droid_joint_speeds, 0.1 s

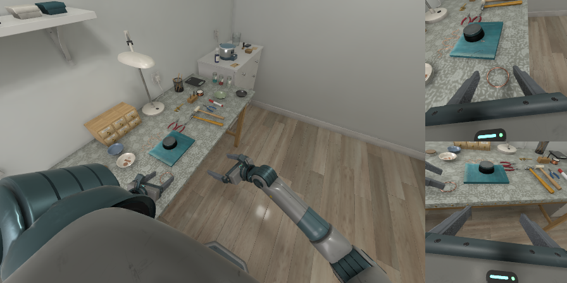R joints 35 12 -69 103 -139 48 -3, 490 223 87, 20 80 -57, 97 -24 0, 128. L joints -42 -3 34 137 -150 47 -13, 301 442 47, 76 22 -62, 27 -96 0, 88. Torso joints 761. Camera 118 41 733, 56 34 -75, 52 -86 0

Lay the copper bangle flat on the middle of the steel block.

[0.00, 0.00, 0.00, 0.00, -0.01, 0.00, 0.00, 0.00, 0.09, -0.01, -0.05, -0.20, -0.02, -0.11, -0.08, 0.31, 0.000]
